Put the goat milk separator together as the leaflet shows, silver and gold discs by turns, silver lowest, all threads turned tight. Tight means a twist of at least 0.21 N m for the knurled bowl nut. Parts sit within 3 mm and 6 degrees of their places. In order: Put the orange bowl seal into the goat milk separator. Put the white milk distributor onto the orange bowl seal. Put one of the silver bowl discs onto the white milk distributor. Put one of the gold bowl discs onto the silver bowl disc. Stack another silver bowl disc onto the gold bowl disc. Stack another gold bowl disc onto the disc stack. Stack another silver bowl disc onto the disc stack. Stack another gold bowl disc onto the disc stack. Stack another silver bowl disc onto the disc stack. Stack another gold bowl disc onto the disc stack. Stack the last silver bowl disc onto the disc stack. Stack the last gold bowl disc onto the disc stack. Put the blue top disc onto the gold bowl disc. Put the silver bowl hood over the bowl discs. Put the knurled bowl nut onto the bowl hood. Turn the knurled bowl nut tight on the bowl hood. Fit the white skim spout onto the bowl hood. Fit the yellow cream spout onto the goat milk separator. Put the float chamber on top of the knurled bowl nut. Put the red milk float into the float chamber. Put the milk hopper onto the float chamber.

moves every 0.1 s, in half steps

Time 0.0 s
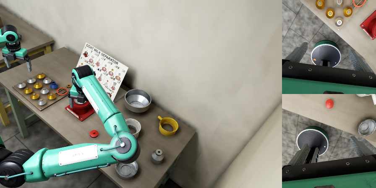C543 R461712436499600501599501488110e513675360 L358716503500600500599500489110e278675458

R498498498 L498498498
B503500497
B509498489
B519496478
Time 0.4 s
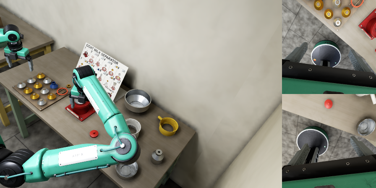C543 R463711436499600501599501486110e514675360 L362715505500600500599500487110e280675460

B529494468
B538492458
B544489450
B550488443
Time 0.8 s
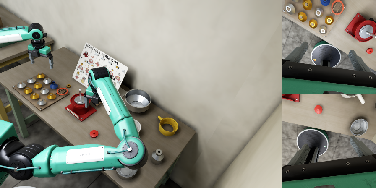C543 R481712438499600500596501474110e520675355 L389716519500600500597500474110e300676482

B554487438
B556486435
B556485435
B556486436
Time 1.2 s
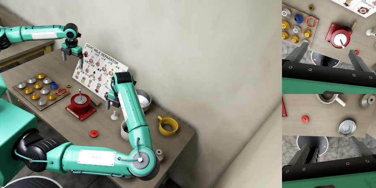C543 R507712434499600501590501456110e530675346 L432716531500600500590500456110e337675512

B554487438
B549488443
B543490450
B536492459
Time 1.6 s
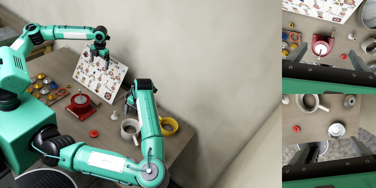C543 R528712427499600501582501442110e536675336 L470716535500600500582500443110e374675532

B528494468
B518496479
B508498490
hold
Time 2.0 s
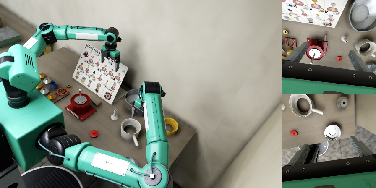C543 R535712424499600501578501438110e539675332 L482716535500600500579500438110e389675539

hold
hold
hold
R494510515 L486510504498502500500
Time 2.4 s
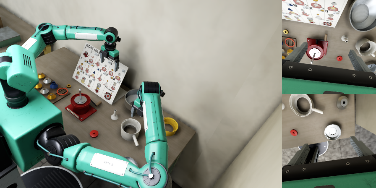C543 R534712424499600501579501438110e539675332 L481716535500600500579500438110e390675538

R484520528500500500460 L466522502496504503476
R471538554500500498460 L436542506495508505500
R462556578500500498460e520478578 L415560511493512507500
R456570593500498500460 L399574513489514510500
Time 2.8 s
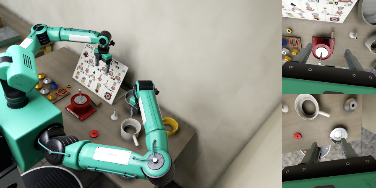C543 R529722437500600500579500438052e541671342 L468726537496600496574500433086e380681543

R455576599 L393582514487516512500e417544527
R453576601 L390582511487518512500
R453576599 L390580511487520512500
R453576601e502490635 L388582511488520514500
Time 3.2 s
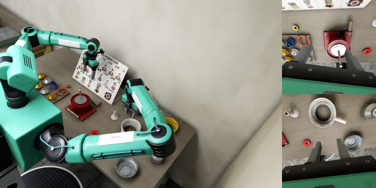C543 R519738459499600500579501439040e544667366 L445744539486598488565500424086e362690549

R455578601e496498636 L391582513488520516500
R455578601502498498500e490510637 L391582513490520515500
R455580601e484524637 L391582513490518515500
R455580601e477532634 L391582513490518515500
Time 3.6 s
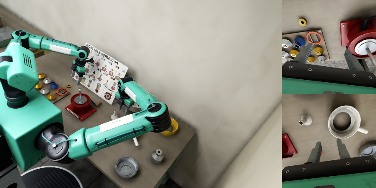C543 R509755480500600500580500439040e542668395 L422762542474595483553500415086e346699549

R457580599e472540627 L395580514492518515500
R460576594e467546617 L401578511494516513500
R465570583 L411572510495514511500
R474554560500500500500 L436556506497510508500
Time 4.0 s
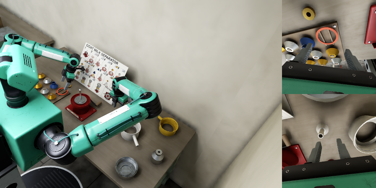C543 R501771499500600499579500439040e536676419 L402778545464591482543500410086e333706548

R485536536 L462534503499506506500
R496516517 L486516498
hold
R502498498 L500498498500500500500
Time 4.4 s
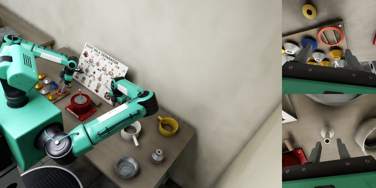C543 R500775503499600499580500439040e534680425 L399782546462591483542500409086e331708547

hold
hold
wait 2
R501496496 L501496496
R501496494 L501494496
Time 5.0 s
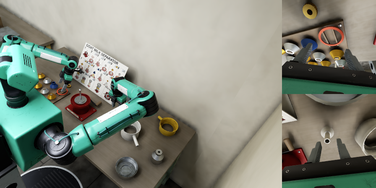C543 R500775502500600499580500439040e534680424 L399782546462591482542500409086e331708547

L501494496
hold
hold
L500510498
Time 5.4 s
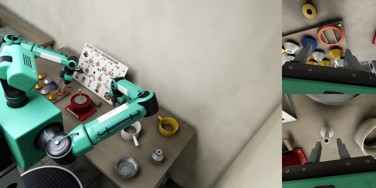C543 R500775502500600500579500439040e534680424 L399781546462591482542500409086e331708547

L499522496
L499536496e512512502
L499544496e512514502
L500538498e512512502
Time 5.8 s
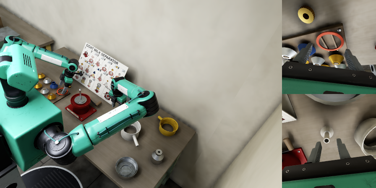C543 R500775502500600500580500439040e534680424 L399789545462591482542500409086e332710547

L500528498
L500514498
hold
L500500498
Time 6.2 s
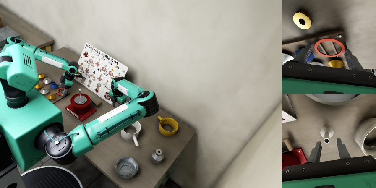C543 R500775502500600499580500439040e534680424 L399793545461591482542500409086e333711548

L500498498500500500486
hold
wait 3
L502498498500500500496
hold
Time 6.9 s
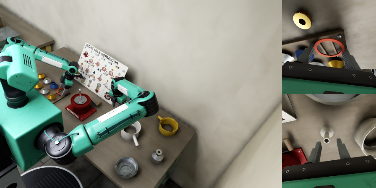C543 R500775502500600500580500439040e534680424 L399793545461591482542500409075e333712548

hold
hold
L500482498
L499462496500498500500
L507434491500490500500
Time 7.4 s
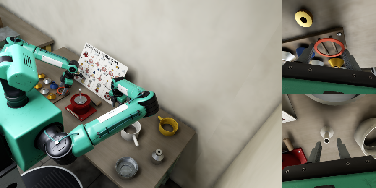C543 R500775502500600499580500439040e534680424 L399789545462591482542500409075e332710547

L516414482500480500500
L530396470500468500500
L541388458500456502500e512460502
L550384451500448502500e521454503
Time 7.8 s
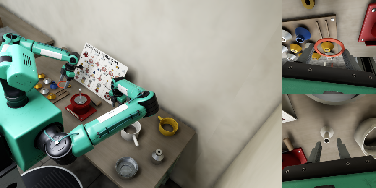C543 R500775502500600499580500439040e534680424 L405769540467591474561500421075e332704547

L558386448500444500500
L563394443500442500500
L568400438500440500500
L577414429498440500500e537466503
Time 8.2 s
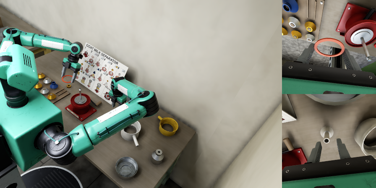C543 R500775502500600499580500439040e534680424 L418747529480591463588501453075e336695548

L583434424498440500500e543464502
L585476426500444500500
L578522431500448498500
L560572448500452498500
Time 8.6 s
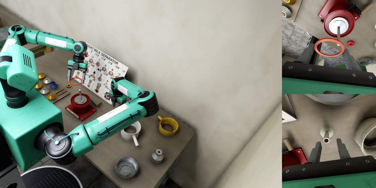C543 R500775502500600500580500439040e534680424 L435741514496591458600501491075e345691549

L538602469500456498500
L518606485500470498500e505542505
L505594495500486500500e504534503
L500570498502496500500
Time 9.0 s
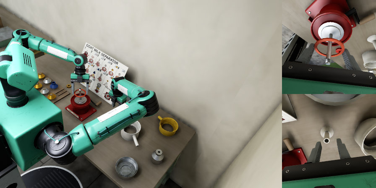C543 R500775502500600500580500439040e534680424 L441761510505590457599500513075e347698550

L500548498
L498522498
hold
hold
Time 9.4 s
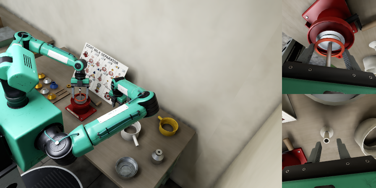C543 R500775502500600500579500439040e534680424 L440768510506591458599500514075e348701550

L500498498
R500500498
R496508501 L502500498
R492520503 L502504498
R490536503 L502510498
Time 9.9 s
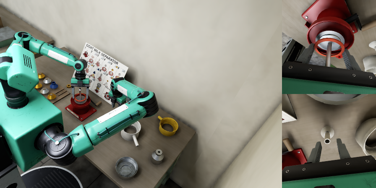C543 R499777503500600500580500439040e534682425 L441768510506591458599500514075e348702550

R492546501e493524523 L500512498
R496540501502498500500 L500510498
R498528498 L500508498
R497516496 L500506498
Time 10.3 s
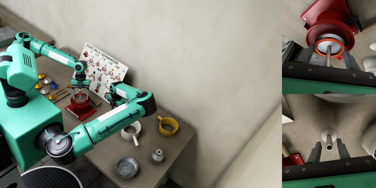C543 R498785503500600500580500440040e533685428 L441771510506591458599500514075e348702550

R500506498 L500502498
L500500498
hold
R500498498500502500472 L500498498500500500510
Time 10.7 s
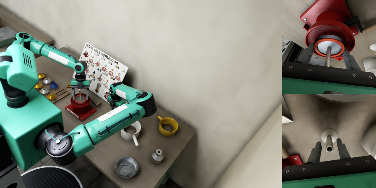C543 R498786503500600500580500440040e533686428 L441771510506591458599500514075e348703550

L500498498500500500509
hold
hold
hold
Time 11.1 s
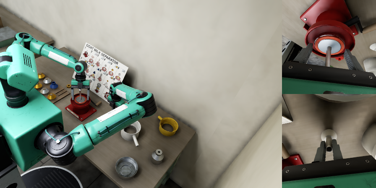C543 R498786503500600500579500439017e533686428 L441771510506591458599500514084e348703550

R499498496500500500494
hold
R500498498
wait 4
R498498498 L498498498
hold
hold
hold
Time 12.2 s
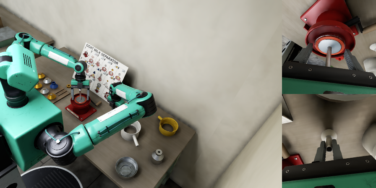C543 R498786503500600500579500439017e533686428 L441771510506591458599500514084e348703550

R500480498 L499484508
R496458499 L497468523
R478426501 L493450537
R456402504 L484442547
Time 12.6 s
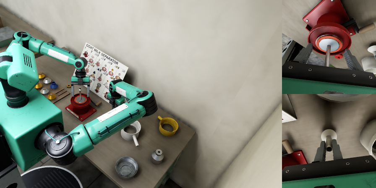C543 R496778503499600500579501439017e533682427 L440766514506591458599500514084e346701550

R441386508e473438508 L453450553
R431382509e465436513 L416470552500500500486
R423382510e460438515 L387492545
R419386511 L372506541
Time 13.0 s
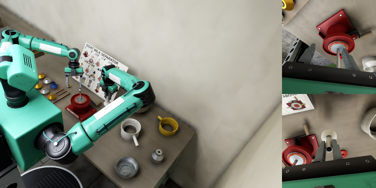C543 R482754506500600500580500439017e526668428 L425759525506591458599500514070e329699547

R413394512 L368516536
R407402512500500500500 L367522532e385516451
R397412514 L367524530e392512444
R389428513 L367524530e395516437
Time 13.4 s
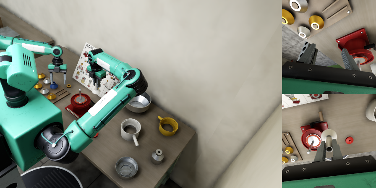C543 R462733508500600500580500440017e515657434 L397763533506591458599500514070e303702536

R387464513 L367526528e404516432
R397500512502500500500 L367528528
R433526509 L368530528
R470532502 L368532526
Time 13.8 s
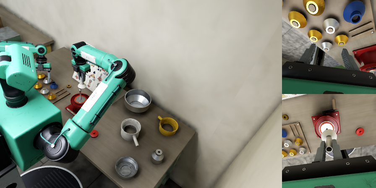C543 R441731511501600500580500440017e502655443 L368770539506591458599499514070e283706520

R494522497e491508511 L370532525
L370532525
L374534525
R500498498 L386534521e472504453
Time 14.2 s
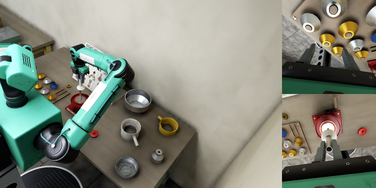C543 R440734511500600500580500440017e502656444 L341777545506591458599499514070e271707506

L417528515e482506470
L449520509e492504487
L478510503e500502498
hold
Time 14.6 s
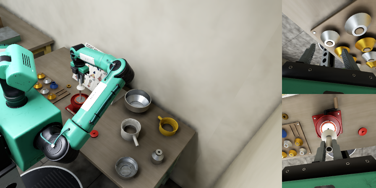C543 R440734511500600500580500440017e502656444 L328782547506591458599500514070e268708501

hold
L500496498
hold
R497504496
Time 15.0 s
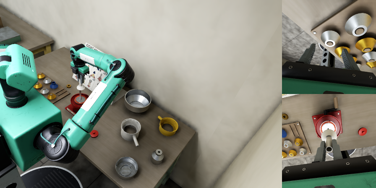C543 R440734511500600500580500440017e502656444 L328782547506591458599500514070e268708501

R492514497 L502498498
R490530497
R494546497
R498558498 L499502496
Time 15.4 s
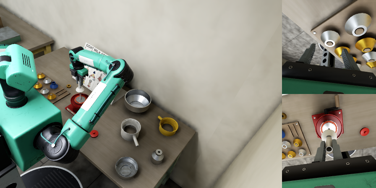C543 R439740511500600500580500440017e501658446 L328782547506591458599500514070e268708501

R498562498 L501512496
R498562498e494528519 L499524496
R498560498e492526519 L499536496
R498552498 L497536496
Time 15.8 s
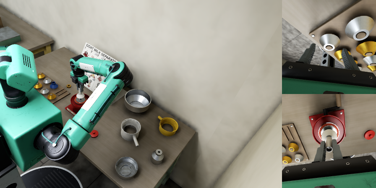C543 R439754511500600500580500440017e501664450 L328787547506591458599500514070e269708502

R498538498 L499528496
R498524498 L500516498
R498510498 L500508498
L499502496
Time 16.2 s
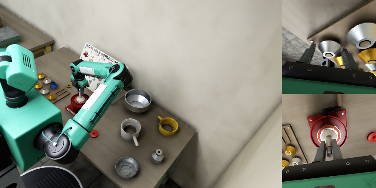C543 R439760511500600500580500440017e501667451 L328792547506591458599500514070e269707503

hold
hold
R498498498500498500515 L500498498500500500483
hold
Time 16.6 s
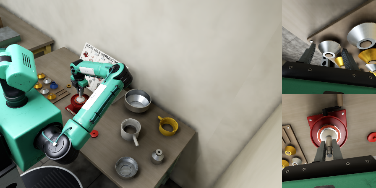C543 R439760511500600500580500440023e501667451 L328792547506591458599500514064e269707503

R498498498500500500500
hold
hold
hold
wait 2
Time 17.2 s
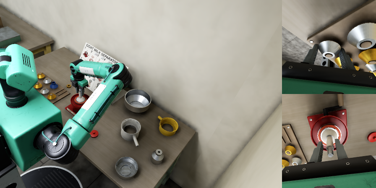C543 R439760511500600500580500440032e500667451 L328792547506591458599500514056e269707503

R502498498
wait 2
R501498496
hold
R500494498 L502494498
R500480498 L500480498
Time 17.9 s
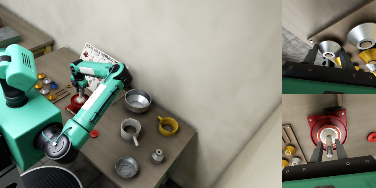C543 R439760511500600500580500440032e501667451 L328792547506591458599500514056e269707503

R500460498 L502462498
R501436496 L515440492
R505420493e501464480 L536424485
R528430480e520466467 L567420475
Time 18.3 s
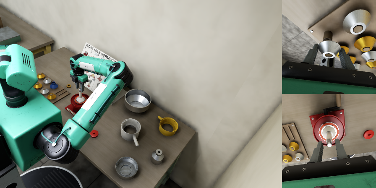C543 R439748511500600500580500440032e501662448 L331781546506591458599500514056e268707501

R554450463498500502526e542476454 L596426467
R585478442495500505500e570490438 L612432461
R607496427495500505500e585500424 L618436460
R616508420494500503500e589510413 L618440458
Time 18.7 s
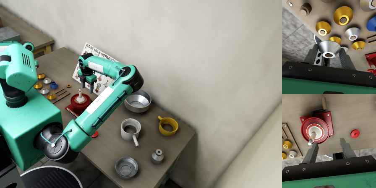C543 R455742501498600498580500440058e515658434 L353766539505591458599500514056e274707509

R614514420494500503500e585516410 L616442458
R614518420495500505500e578522407 L616442458
R614520420493500505500e574526403 L618444460
R616522420492500503500e566530402 L618446458
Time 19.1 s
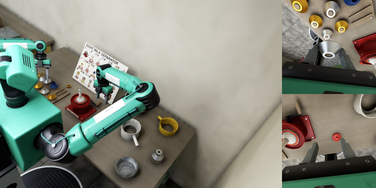C543 R480746485495600494580501440058e532662413 L378755530505591458599501514056e287704524

R614524420492500503500e558532402 L618446458
R613524420495500505500e551534396 L619448458
R613526420495500505500e543536399 L619450458e609464562
R615526422492500503500e534538405 L619452458e617462557
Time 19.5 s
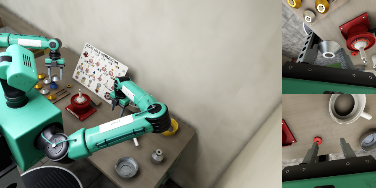C543 R504751468492599490580501440058e544669391 L403744522505591458599501514056e308697538

R615528422492500503500e526538410 L621458458e621464548
R615528424495500505500 L623468455e631470541
R613528424495500505500e521558413 L621480456e629474531
R613528422492500503500e515562419 L604510462
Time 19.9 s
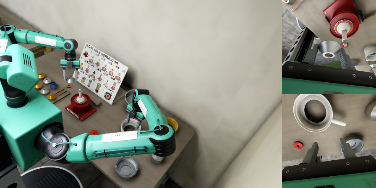C543 R529757453488598486580501440058e549678371 L429737513505591458599501513056e334690547

R613530422492500503500 L583536471
R611528427494500503500e504550439 L546546484
R609530427494500503500 L515542494
R604530430494500501500 L500524500
